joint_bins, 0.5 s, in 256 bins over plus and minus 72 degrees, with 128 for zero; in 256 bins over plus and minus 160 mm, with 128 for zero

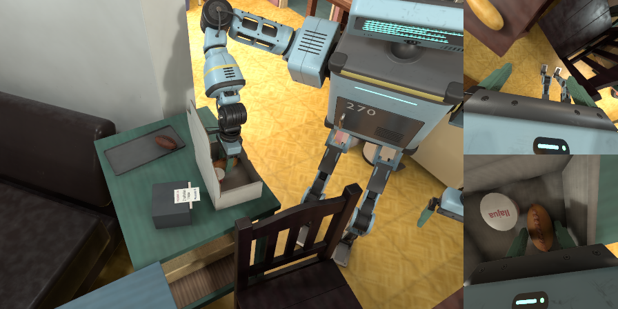R joints -11 118 9 127 78 -51 95, 391 -402 21, 10 -9 -99, -64 -77 0, 53. L joints 96 49 -51 120 -92 115 -115, 435 249 169, 0 0 -100, 0 -100 0, 110. Torso joints 388. Base. Camera 1035 -4 856, -60 -34 -72, -50 87 0

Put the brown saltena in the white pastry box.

135 128 127 130 132 125 126 123 128 128 128 128 128 128 128 255 128 128 128 128
